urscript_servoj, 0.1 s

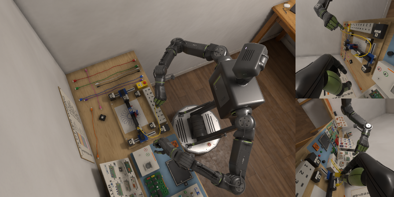R joints 55 43 -55 110 95 -46 -59, 469 -23 195, 43 42 -80, -21 91 36, 0, tips 14 42 126, 16 54 126, 6 44 67, -10 42 60, -22 40 54. L joints 58 64 -44 107 93 -57 -70, 533 247 246, 67 0 -74, 0 100 0, 12, tips 15 -28 124, 15 -66 126, 7 -43 74, -10 -40 66, -21 -39 60. Torso joints 465. Base. Camera 645 416 1424, -9 -37 -92, -98 17 3
servoj([0.9637, 0.7523, -0.9559, 1.9247, 1.6524, -0.8071, -1.0279]) # right
rq_move(255) # right
set_thumb([0.014, 0.042, 0.126]) # right
set_index([0.016, 0.054, 0.126]) # right
set_middle([0.006, 0.044, 0.067]) # right
set_ring([-0.010, 0.042, 0.060]) # right
set_little([-0.022, 0.040, 0.054]) # right
servoj([1.0196, 1.1215, -0.7716, 1.8715, 1.6307, -0.9964, -1.2222]) # left
rq_move(224) # left
set_thumb([0.015, -0.028, 0.124]) # left
set_index([0.015, -0.066, 0.126]) # left
set_middle([0.007, -0.043, 0.074]) # left
set_ring([-0.010, -0.040, 0.066]) # left
set_little([-0.021, -0.039, 0.060]) # left
set_torso([0.465])
set_base([0.000, 0.000, 0.0000])

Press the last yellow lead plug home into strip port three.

servoj([0.9697, 0.7669, -1.0540, 2.0324, 1.3450, -0.7971, -0.9041]) # right
set_thumb([0.016, 0.054, 0.123]) # right
set_index([0.018, 0.043, 0.123]) # right
set_middle([0.006, 0.045, 0.066]) # right
set_ring([-0.010, 0.042, 0.059]) # right
set_little([-0.022, 0.040, 0.053]) # right
servoj([1.0186, 1.1204, -0.7715, 1.8698, 1.6309, -0.9968, -1.2234]) # left
set_middle([0.006, -0.044, 0.074]) # left
set_little([-0.022, -0.039, 0.059]) # left
set_base([0.000, 0.000, 0.0003])
